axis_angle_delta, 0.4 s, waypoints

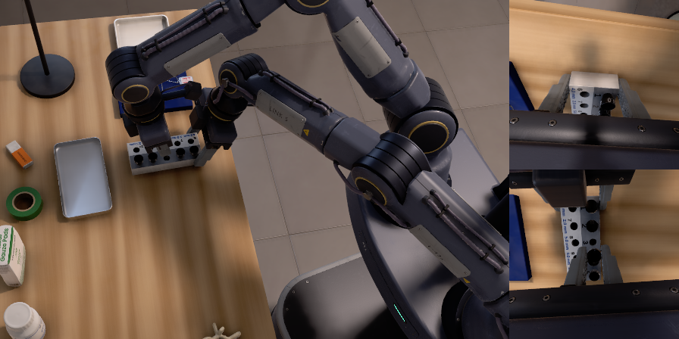R 469 -383 920, -21 4 -98, 10 99 1, 17. L 396 -391 861, 34 -5 -94, 15 99 0, 60. Camera 665 220 1941, -28 -42 -86, -91 39 11

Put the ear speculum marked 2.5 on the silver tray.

right position: 4.9 -0.3 0.6; rotation: 0.23 -0.77 0.59 24.9; gripper: 1.3
left position: 0.0 0.0 0.0; rotation: 0.71 0.70 -0.10 0.1; gripper: 5.3
